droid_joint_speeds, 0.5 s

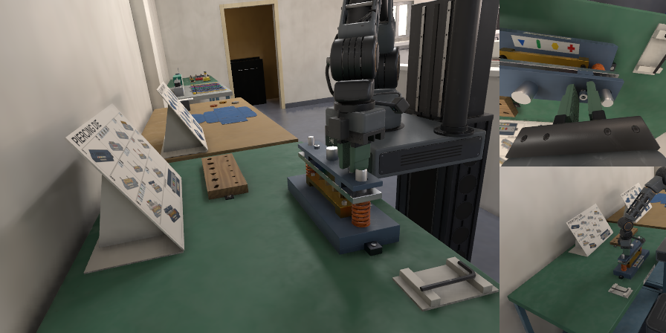R joints -54 23 112 0 45 36, 310 337 145, 0 0 -100, -31 95 0, 17. Torso joints 569. Base. Camera 592 870 371, -14 -93 -34, -98 19 -11

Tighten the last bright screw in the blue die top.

[0.03, 0.01, -0.01, 0.00, 0.01, -2.18, 0.82, 0.000, 0.000, 0.000, 0.000]
